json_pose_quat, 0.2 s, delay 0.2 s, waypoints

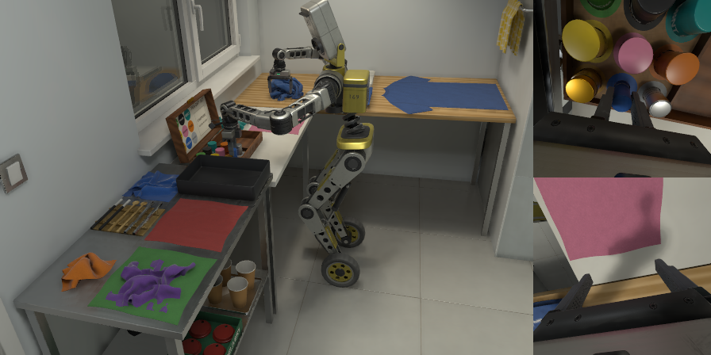R 386 -320 142, 0 0 -100, 100 0 0, 110. L 447 367 72, 0 0 -100, 0 -100 0, 29. Base. Camera -242 2148 959, 25 -84 -48, -96 -26 -5
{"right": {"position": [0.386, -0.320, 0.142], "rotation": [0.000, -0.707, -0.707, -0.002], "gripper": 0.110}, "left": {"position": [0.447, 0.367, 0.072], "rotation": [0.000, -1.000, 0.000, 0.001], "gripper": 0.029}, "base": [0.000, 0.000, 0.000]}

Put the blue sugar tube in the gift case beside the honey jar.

{"right": {"position": [0.386, -0.320, 0.141]}, "left": {"position": [0.447, 0.367, 0.062], "rotation": [0.001, -1.000, -0.001, 0.000], "gripper": 0.020}, "base": [-0.001, 0.000, 0.000]}
